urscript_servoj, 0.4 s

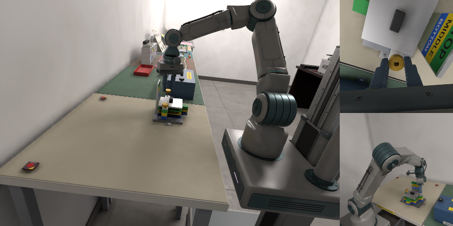R joints -93 -39 -102 111 -41 66 -109, 441 -226 102, 0 1 -100, 90 43 0, 25. Torso joints 457. Camera 402 645 393, 2 -90 -43, -99 -7 10
servoj([-1.6154, -0.6737, -1.7833, 1.9306, -0.7200, 1.1592, -1.9012])
rq_move(196)
set_torso([0.457])

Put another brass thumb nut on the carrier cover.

servoj([-1.6207, -0.6802, -1.7961, 1.9413, -0.7308, 1.1436, -1.8864])
rq_move(210)
